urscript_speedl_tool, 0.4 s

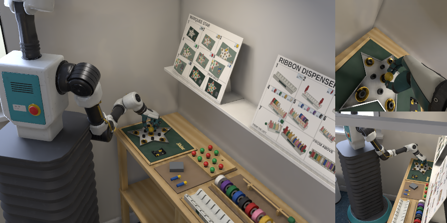R -74 1103 1776, 1 100 -1, 89 0 46, 25, tips 14 27 124, 24 67 126, 6 67 125, -10 43 56, -22 42 51. Base. Camera 1160, 1 49 87, 100 -1 0

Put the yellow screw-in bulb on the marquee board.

speedl(in_tool([-0.004, 0.002, 0.001, 0.00, 0.00, -1.60]), a=5)
rq_move(154)
set_thumb([0.002, -0.009, 0.000])
set_index([0.000, 0.011, -0.002])
set_middle([0.000, 0.014, 0.001])
set_ring([0.000, -0.009, 0.014])
set_little([0.001, -0.005, 0.013])
set_base([0.000, 0.000, 0.000])
